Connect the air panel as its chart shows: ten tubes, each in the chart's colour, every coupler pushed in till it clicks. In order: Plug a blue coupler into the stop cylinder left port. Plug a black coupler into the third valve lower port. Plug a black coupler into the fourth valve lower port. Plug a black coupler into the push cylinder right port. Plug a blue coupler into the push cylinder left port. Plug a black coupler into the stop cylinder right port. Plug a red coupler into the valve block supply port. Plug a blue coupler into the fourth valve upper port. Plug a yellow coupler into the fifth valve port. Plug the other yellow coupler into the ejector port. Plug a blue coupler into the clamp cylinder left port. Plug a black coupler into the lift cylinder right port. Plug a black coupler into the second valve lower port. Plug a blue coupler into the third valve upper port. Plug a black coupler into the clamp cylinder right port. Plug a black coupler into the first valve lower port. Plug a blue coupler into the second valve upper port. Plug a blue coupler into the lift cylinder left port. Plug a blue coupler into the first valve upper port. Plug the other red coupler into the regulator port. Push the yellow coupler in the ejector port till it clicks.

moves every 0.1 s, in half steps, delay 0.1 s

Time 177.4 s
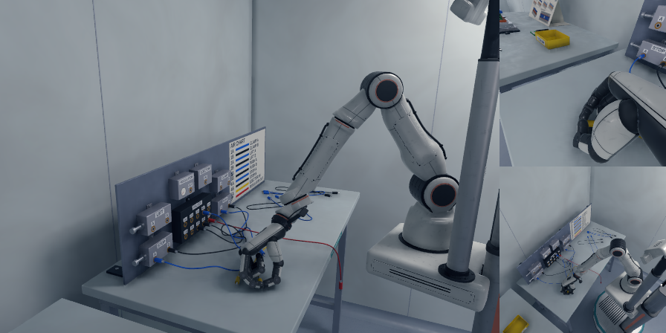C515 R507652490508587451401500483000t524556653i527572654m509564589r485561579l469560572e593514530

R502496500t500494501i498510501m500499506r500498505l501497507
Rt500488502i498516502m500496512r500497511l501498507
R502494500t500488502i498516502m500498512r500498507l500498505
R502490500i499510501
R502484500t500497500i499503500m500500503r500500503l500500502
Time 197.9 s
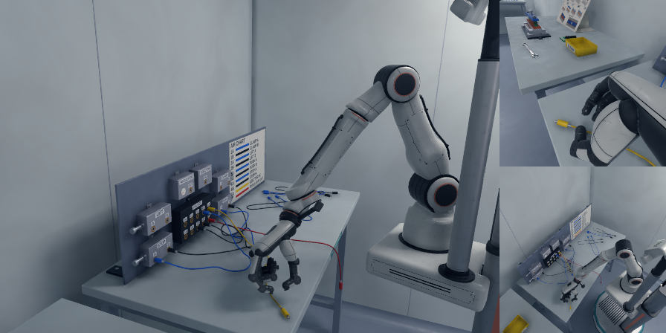C515 R516643473516587453405500468011t524543655i525590657m509561605r486557594l470556584e601510525

R507502483
R512506468500498500500
R513512462
R512518466500496502500
R510522475
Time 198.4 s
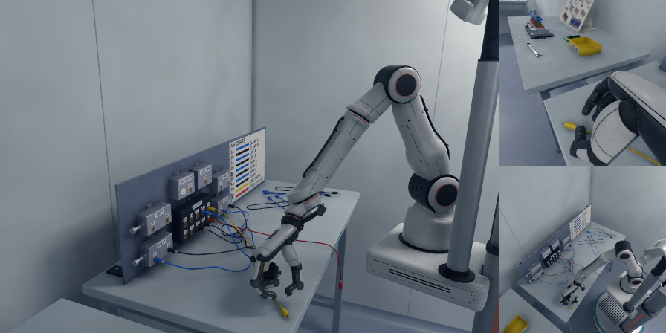C515 R518645466517587453406500467011t524543655i525590657m509561605r486557594l470556584e600511522

R504524487500498500500
R503524494
R502522498
R502516500
R502512502t501502500i500497500
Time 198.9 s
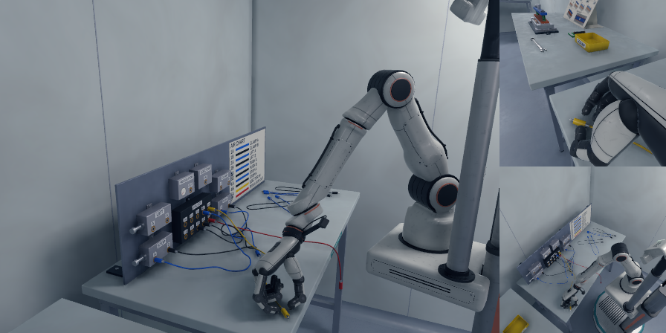C515 R519652463518587454406501465011t524543655i525590657m509561605r486557594l470556584e595514520

Rt500505500i500494500
hold
R502502500i501495500
Rt500502500i501495500
Rt500502500i501495500
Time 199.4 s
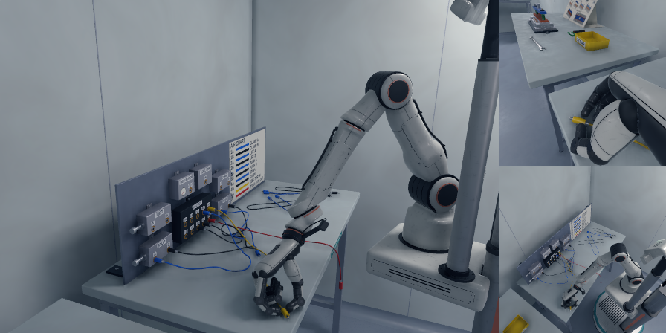C515 R519653463517587453406500466003t525548654i526584657m509561605r486557594l470556584e594514520

Rt499503500i500495500
Rt499503500i500495500
Rt499499500i499500500
Rt500502499i500497498m500500499r500500499l500500499
Rt500506497i501494496m500500496r500500496l500500496
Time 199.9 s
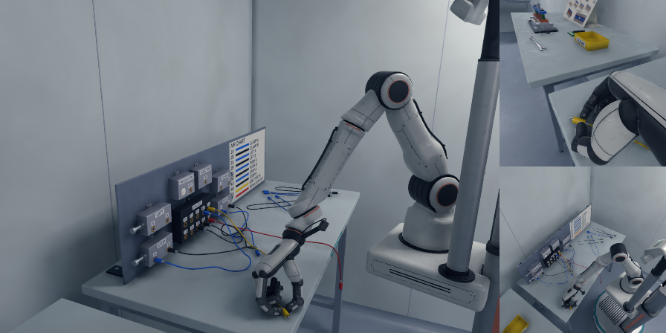C515 R519653463517587454406500466000t525549654i526579657m509561605r486557594l470556584e594514520

Rt501508497i502492496m500500495l501501496
Rm500500495r500500496l501501496
Rt500508498i501492497m500500495r500500496l501501496
Rm500500496r500500496
Rt500509497m500500496r500501496l500501497
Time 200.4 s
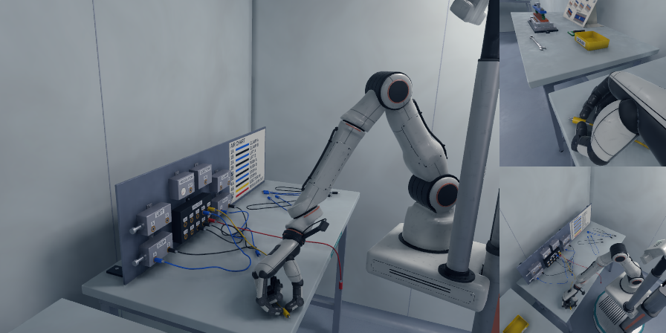C515 R519653463517587454406500466000t525551654i526578656m509562598r486557587l470557578e594514520

Rm500500496r500501496l500501497
Rm500500496r499501496l500501497
Rt501508497m500500496r499501496l500501497
hold
Rm500502498r500502498l500501498
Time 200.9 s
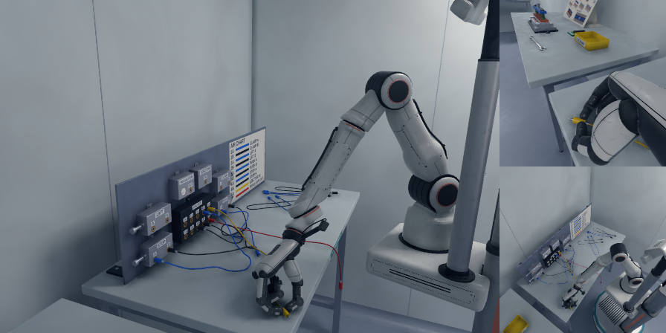C515 R519653463517587454406500466000t525551654i526578656m509562591r486558581l469559573e594514520

R502498500t501510496i502491495r500502499l500501499
R502488500t502516492i503486491r500502499
R501472504500502502500t502515493i503486492
R499454516498512502500t501511495i502490495m500501499r499502499
R499442528498522502500t501508497i501492497
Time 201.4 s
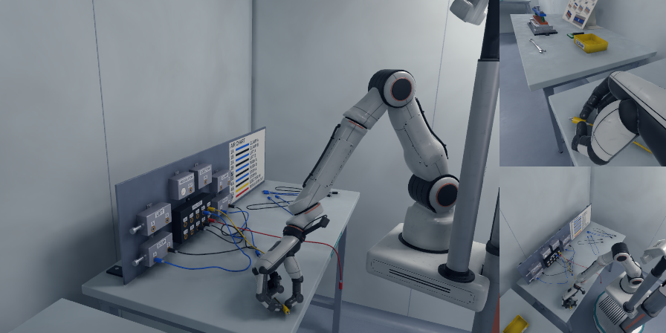C515 R518648464515587452405499470000t525551654i527577656m509564590r486561580l469560572e599511521

R496434544497534504500t501509496i501491496
R494428558495544503500t501511495i502490494
R494418570496550501500t502513494i503488493
R495412576498554502500t502515493i503487492
R495410578498556500500t502516492i502485491
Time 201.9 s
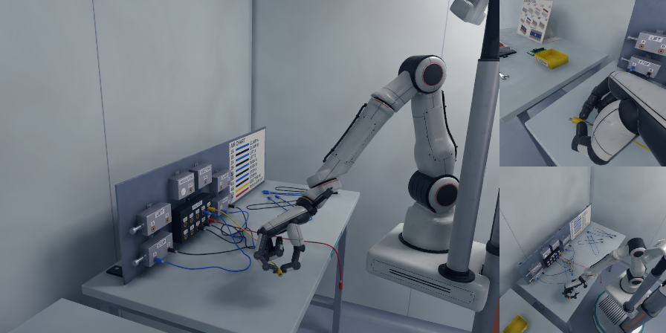C515 R515626480491585447401496512000t525551654i528577657m509564589r485562579l469560572e626502527

R497414577498552498500t502518491i501483490
R497430562498542498500
R499452542498528498500t503518491
R498462534500524498500
R498462536500524498500
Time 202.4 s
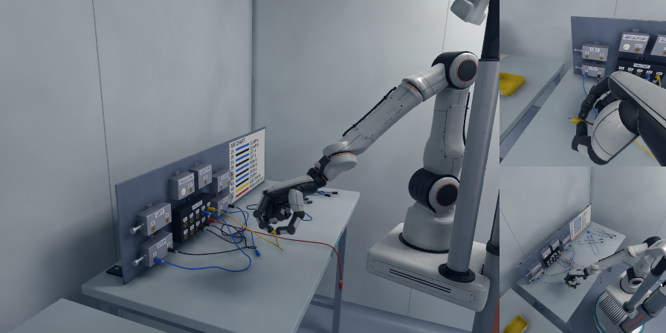C515 R514610496474583452411499546000t525551655i529577657m509564589r485562579l469560572e646500530

R499454542500528500500
R501438563498538500500
R504422582494548497500
R508422593495552495500
R513428600495552495500
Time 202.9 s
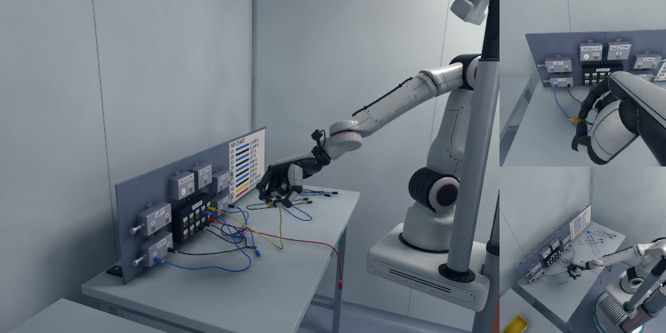C515 R514592515458582461435503576000t525551655i529577657m509564589r485562579l469560572e660502532

R517438602495552493500
R520444609495552493500
R521450611495548493500
R523454612497546493500
R525458614499546496500
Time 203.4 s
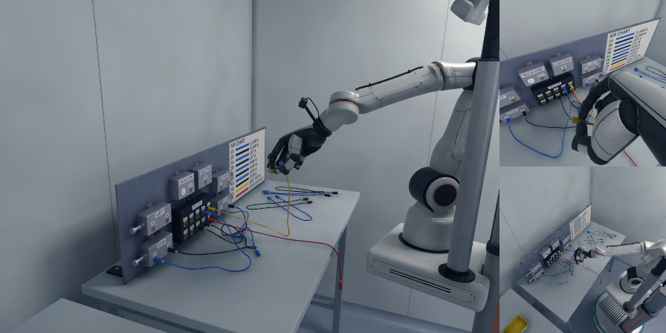C515 R519578545448583477476511596000t525552655i529577657m509564589r485562579l469560572e666504529

R523464614501544496500
R518470619500542498500
R508480619502540498500t504518491
R496490619502538500500
R479502610502534500500
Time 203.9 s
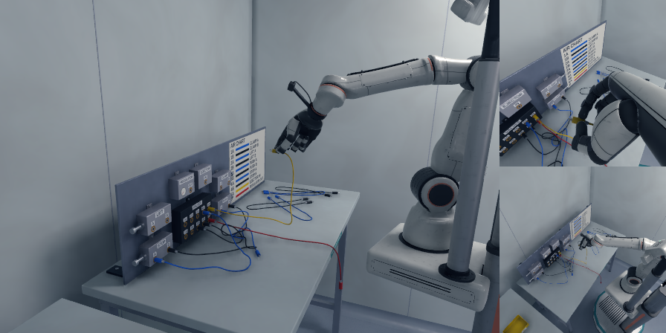C515 R522571577444583496513514598000t525552655i529577657m509564589r485562579l469560572e658502525

R466512590502528500500
R454520567500522502500
R441528536498518502500
R429536512494516501500
R417544486491512503500
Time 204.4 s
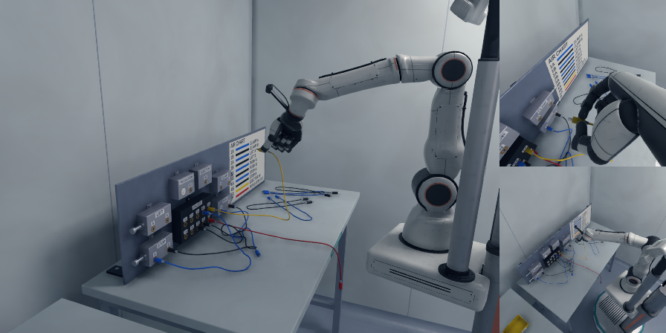C515 R507577592444583503531518593000t525552655i529577657m509564589r485562579l469560572e635500531

R410548468489510502500
R405550453487508502500
R409550450487506502500
R417546451489504502500
R430540459491504503500t505518490
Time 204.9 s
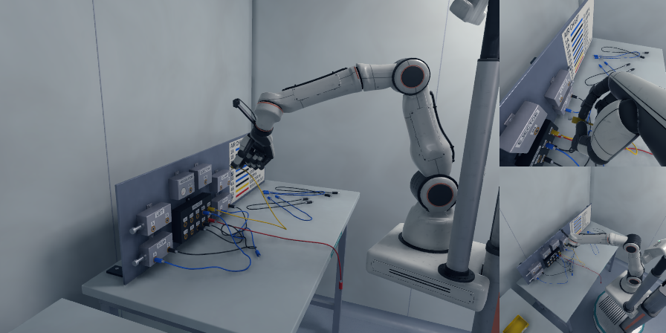C515 R482591580444583499539527588000t525552655i529577657m509564589r485562579l469560572e609506534

R444542474493502503500
R457542493495500503500
R469536503
R483526507
R493512505
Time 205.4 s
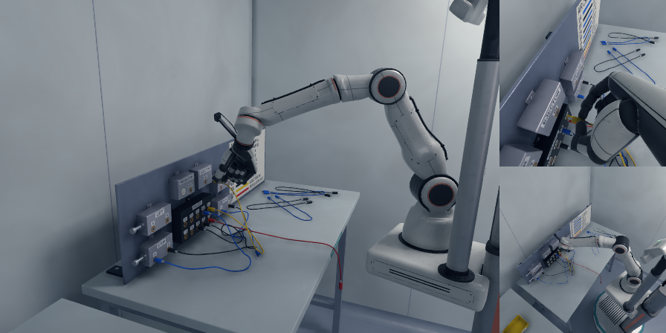C515 R471602577444583497540531586000t526552655i529577657m509564589r485562579l469560572e596512535

R500500502t504518491
Rt504516492i500485491
Rt504512495i499489494m500500499r500500499
Rt502508496i499492496
Rt502508496i501493496
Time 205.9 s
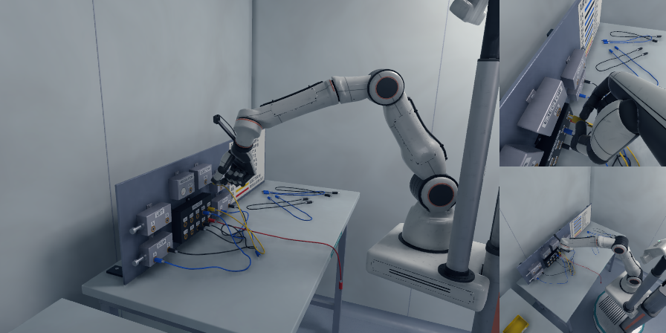C515 R470603577443582497539531587000t527552655i526578657m509564588r485561579l469560572e596513535

hold
R502498502m500500501
R492498509499500496500
R485498514497498493500
R483500515495498493500
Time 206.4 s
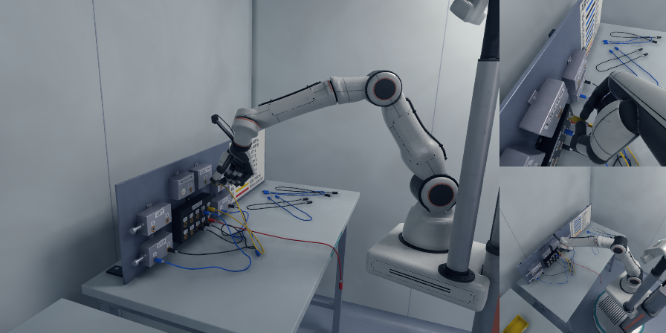C515 R468603578445584495540531587000t527552654i526578657m509564589r485561579l469560572e593514536

R485500516495500493500t501510495i502491495
R488498510t501512494i502489494
R493498503t501514494i502487493
R500496502t501512495i502489494
R500496502t501508496i501493496m500500499
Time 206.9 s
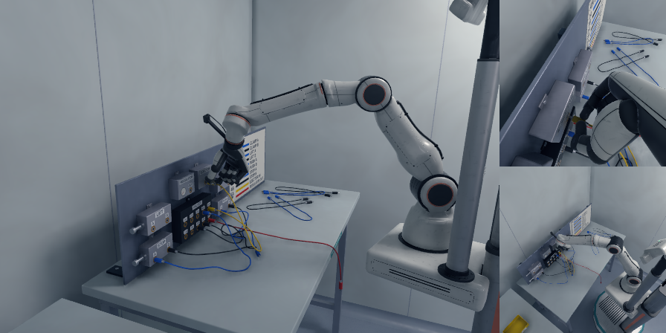C515 R465603580448585494541531586000t526552655i526578657m509564589r485561579l469560572e589518538

R500496502
R500496502
Rm500500501
R502496502t502509496i502492496
Rt502511495i502490495
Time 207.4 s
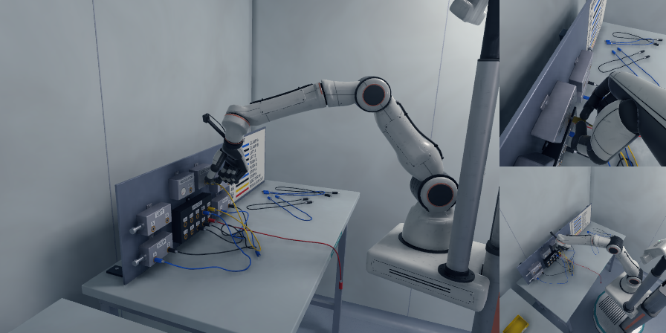C515 R465603581448585494541531586000t526551654i526578657m509564589r485561579l469560572e588518538

Rt502513494i502488494
Rt502515493i502486492
R500496502t502517491i503484491
Rt503518491
R498494502i503483490
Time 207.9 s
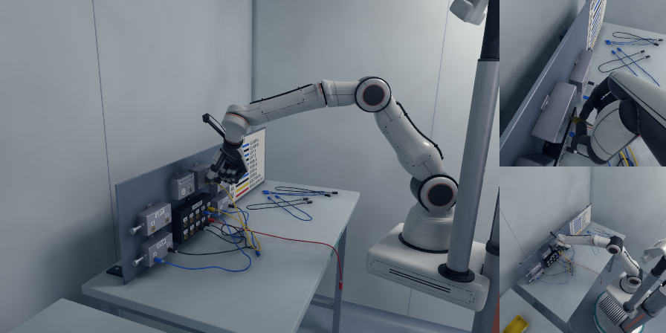C515 R465603581448585494541531586000t526552654i532578658m509564589r485561579l469560572e588518538

R494492499i498482488
R494494499
R498496502
R497494504
R495494503
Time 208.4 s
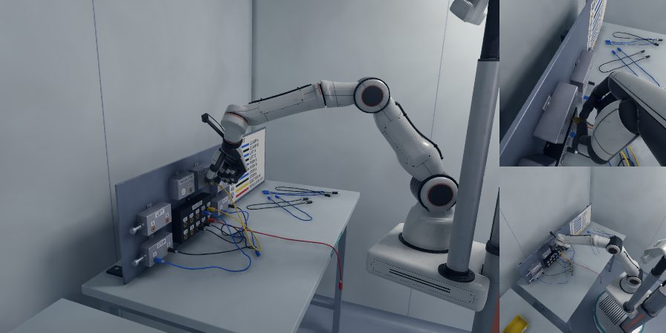C515 R464603581448585494541531586000t524552655i527578657m509564589r485561579l469560572e587519538

R493494503
hold
R493492503
R491492503
hold
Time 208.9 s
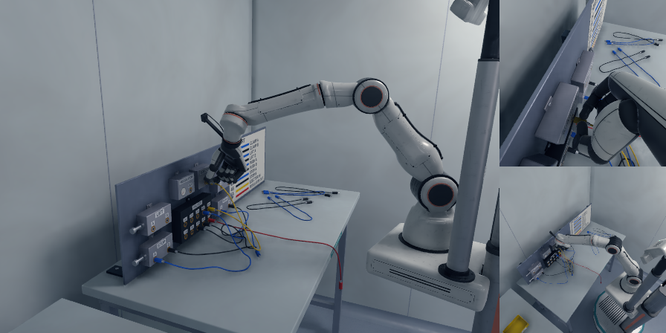C515 R463603581448585494541531586000t524552654i527578657m509564589r485561579l469560572e587519538

R491494503
R489494504
hold
R491494503
R493492503
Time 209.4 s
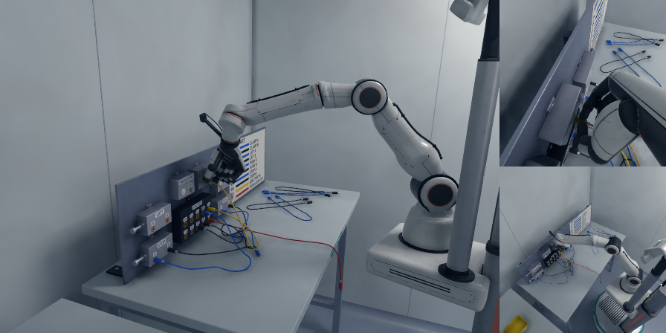C515 R462603582448585494541531586000t524552654i527578657m509564589r485561579l469560572e586520538

hold
hold
R498496502t504512494i502487493
R502498502500500500500t501504498i500496498
Rt500499500i500501500
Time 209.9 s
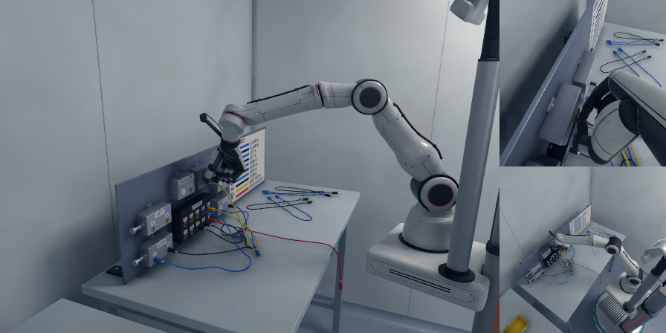C515 R462603582448585494541531586000t524552654i527578657m509564589r485561579l469560572e586520538

R502498500t500499500i500502500
Rt500498500i500502500
R504498501t500497500i500502500
R510494500t500493501i499508500m500499503r500499502l500499502
R519486497t500491500i498512499m500498509r500498506l500499504
R532478493t501494500i499508499m500497511r501495507l501497508
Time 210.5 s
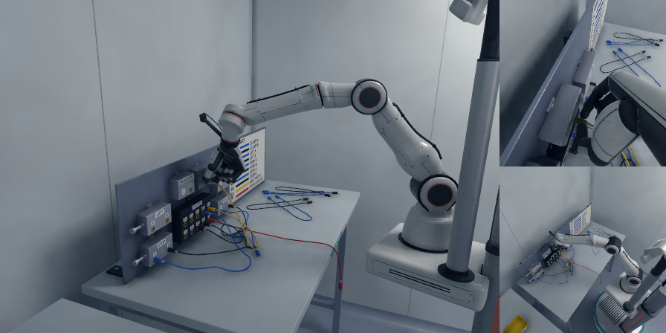C515 R463602582449586494541531586007t524546655i526585657m509564591r486561580l468559573e588518538

R540478491t501499500i499503500m500499510r500498508l501498505
R528484493m499500507l502497505
R511494498r500500506l501498504
Ri500499500m500500502r500500503l501499504
Rm500500501r500500503
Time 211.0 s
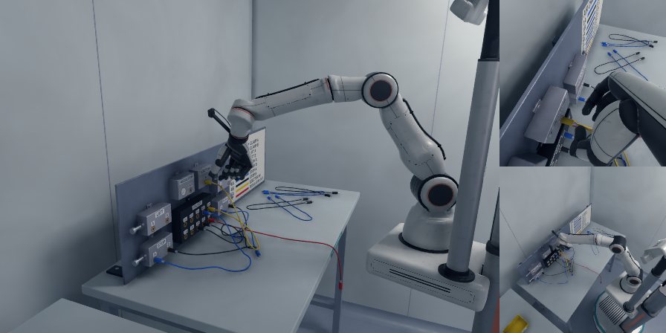C515 R469599580448585494541531586012t524543655i525591657m509562604r486557591l470555582e593515537

Rm500500501r500500502l500501502
hold
R504496501
hold
R504496501
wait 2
R515488495
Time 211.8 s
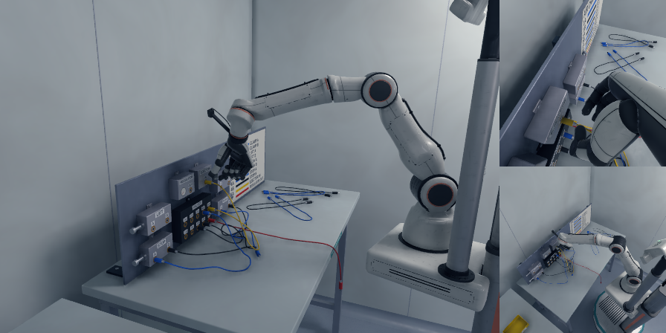C515 R469599580449586494541531585011t524543655i525590657m509561605r486557594l469556585e593515537

R529478487
R541476475502504500500
R545488465503508496500
R545506449505514493500
R548526435508522489500
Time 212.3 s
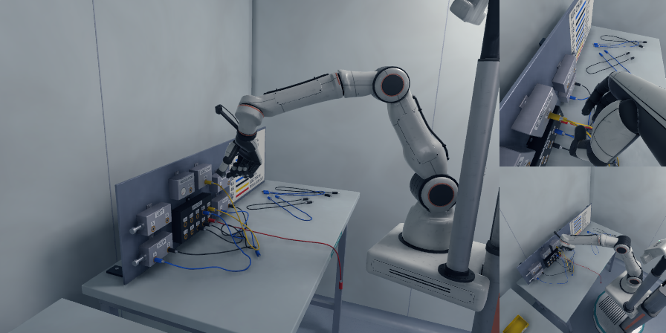C515 R479596573450586499547528584011t525543655i525590657m509561605r486557594l469556585e600510533

R554540422512528488500
R558550413514530488500
R563558407514530488500
R560562411514530488500
R557570415514530490500
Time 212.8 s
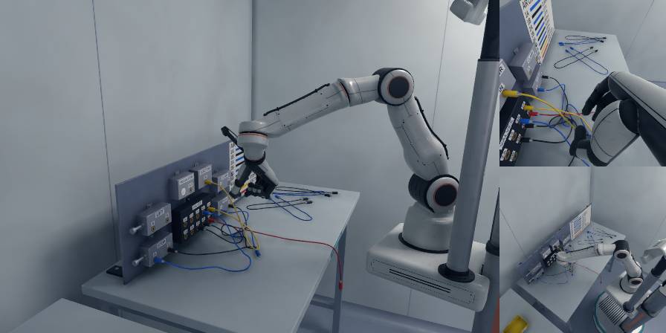C515 R495609551461589523570513570011t525543655i525590657m509561605r486557594l469556585e596513523

R557578417514528492500
R555586426514526492500
R547588439511524494500
R538588456507518495500
R527576472505512497500
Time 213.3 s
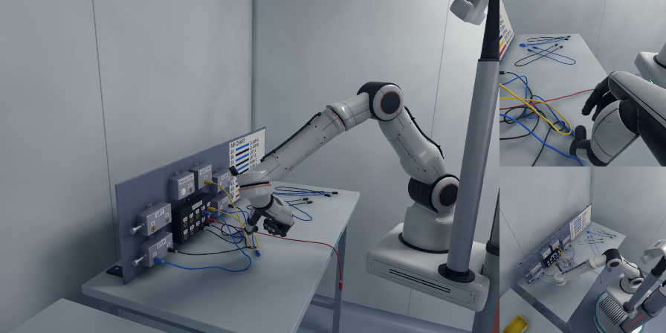C515 R508632534472587541585501553011t525543655i525590657m509561605r486557594l469556585e584523512

R517564487
R507548495498502500500
R504526499
R504506501498500500500
hold
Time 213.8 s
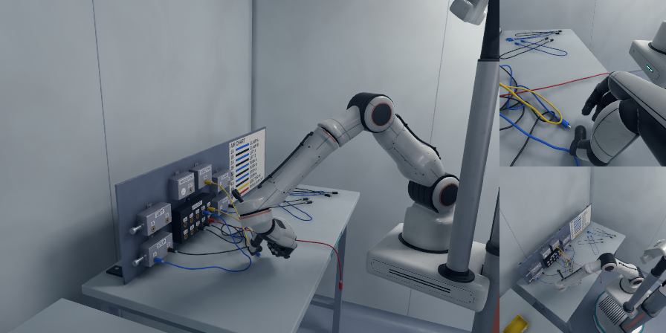C515 R510643532474586543586500551011t525543655i525590657m509561605r486557594l469556585e579528509

R502498500
hold
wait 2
R500500500
hold
hold
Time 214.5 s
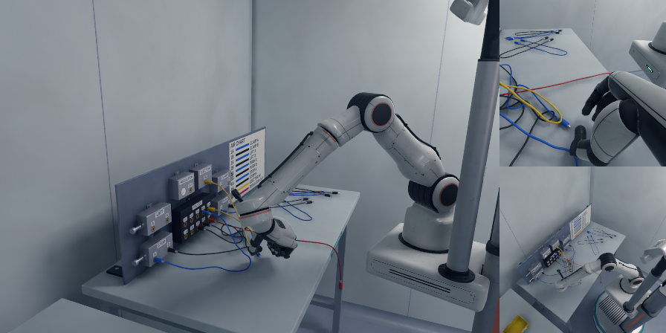C515 R510643532474587543586500551011t525543655i525590657m509561605r486557594l469556585e579528509

hold
R493500517
R484504534
R481512539500498500500
R484518536
R490522525
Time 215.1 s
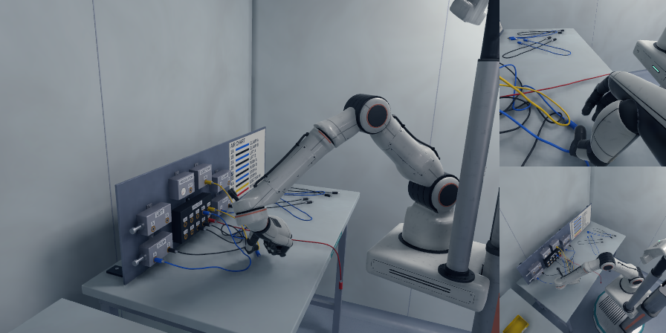C515 R506645538474587543586500551011t525543655i525590657m509561605r486557594l469556585e576530512

R493524515
R499524506
R502520502500498502500
R502516500
R502512500t500502500i500497500
